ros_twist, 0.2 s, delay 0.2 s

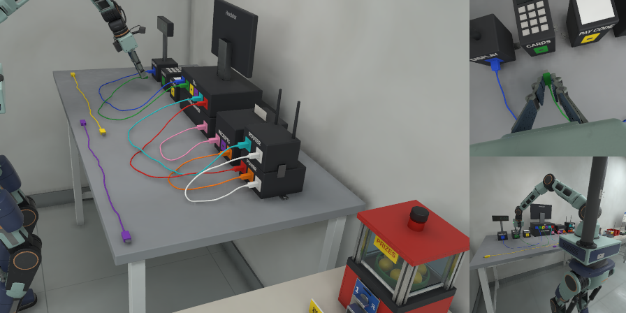R 623 339 935, 43 2 -90, 6 -100 1, 17. Base. Camera 163 -1550 1547, 40 80 -46, 91 -41 8

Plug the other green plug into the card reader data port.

twist: {linear: {x: 0.051, y: 0.002, z: -0.030}, angular: {x: -0.04, y: -0.01, z: -0.03}}
gripper: {position: 0.000}
cmd_vel: {linear: {x: 0.000, y: 0.000}, angular: {z: 0.00}}
